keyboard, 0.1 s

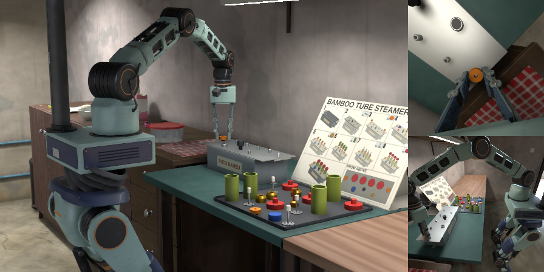R 67 386 2229, 0 100 0, -100 0 6, 30. Base. Camera 1283, 0 17 98, 100 1 0

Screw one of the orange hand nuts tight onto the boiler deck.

> e1 x5
